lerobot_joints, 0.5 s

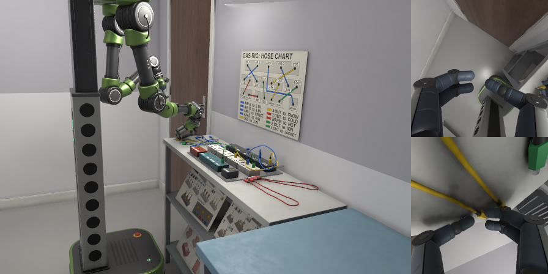R joints -30 9 75 30 -56 -168, 420 126 857, -45 44 -78, -87 -41 27, 16, tips 0 -17 129, 12 16 131, -12 16 130. L joints 25 -15 141 27 -109 101, 356 337 1060, 10 33 -94, 49 -84 -24, 17, tips 0 17 129, 12 -16 131, -12 -16 131. Torso joints 744. Base. Camera -228 -1627 1334, 41 88 -24, 91 -41 3
{"right_j1.pos": -30.1, "right_j2.pos": 9.4, "right_j3.pos": 74.7, "right_j4.pos": 29.9, "right_j5.pos": -55.5, "right_j6.pos": -168.0, "right_grip.pos": 12, "right_thumb_x.pos": 0.0, "right_thumb_y.pos": -16.7, "right_thumb_z.pos": 128.9, "right_index_x.pos": 11.5, "right_index_y.pos": 16.3, "right_index_z.pos": 130.7, "right_middle_x.pos": -11.5, "right_middle_y.pos": 15.8, "right_middle_z.pos": 130.4, "left_j1.pos": 25.0, "left_j2.pos": -14.6, "left_j3.pos": 141.1, "left_j4.pos": 26.7, "left_j5.pos": -109.4, "left_j6.pos": 101.0, "left_grip.pos": 13, "left_thumb_x.pos": 0.0, "left_thumb_y.pos": 17.4, "left_thumb_z.pos": 129.4, "left_index_x.pos": 11.5, "left_index_y.pos": -16.3, "left_index_z.pos": 130.7, "left_middle_x.pos": -11.5, "left_middle_y.pos": -16.2, "left_middle_z.pos": 130.8, "t1.pos": 744.5, "forward.pos": 0.0, "left.pos": 0.0, "turn_left.pos": 0.0}

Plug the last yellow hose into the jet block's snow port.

{"right_j1.pos": -30.1, "right_j2.pos": 9.6, "right_j3.pos": 74.1, "right_j4.pos": 30.0, "right_j5.pos": -55.1, "right_j6.pos": -168.2, "right_grip.pos": 1, "right_thumb_x.pos": 0.0, "right_thumb_y.pos": -8.8, "right_thumb_z.pos": 129.4, "right_index_x.pos": 11.5, "right_index_y.pos": 8.4, "right_index_z.pos": 130.8, "right_middle_x.pos": -11.5, "right_middle_y.pos": 7.6, "right_middle_z.pos": 130.5, "left_j1.pos": 25.0, "left_j2.pos": -14.6, "left_j3.pos": 141.1, "left_j4.pos": 26.7, "left_j5.pos": -109.5, "left_j6.pos": 101.0, "left_grip.pos": 13, "left_thumb_x.pos": 0.0, "left_thumb_y.pos": 17.6, "left_thumb_z.pos": 129.5, "left_index_x.pos": 11.5, "left_index_y.pos": -16.6, "left_index_z.pos": 130.9, "left_middle_x.pos": -11.5, "left_middle_y.pos": -16.5, "left_middle_z.pos": 130.9, "t1.pos": 744.4, "forward.pos": -0.1, "left.pos": -0.1, "turn_left.pos": 0.0}
